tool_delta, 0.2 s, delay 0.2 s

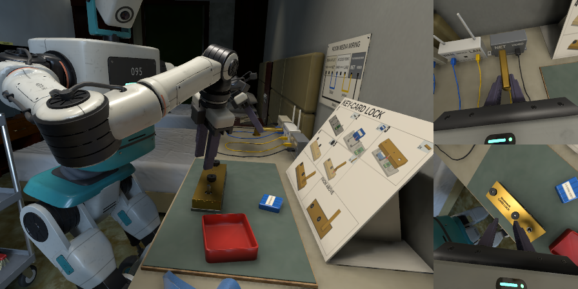R -25 237 627, -12 94 32, 48 34 -81, 42. L 186 240 1005, 57 82 -5, -9 0 -100, 21. Base. Camera 344, 1 30 95, 100 -4 0

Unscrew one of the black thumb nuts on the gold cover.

R514504493473496506500 L500500500500500500490 B500500500
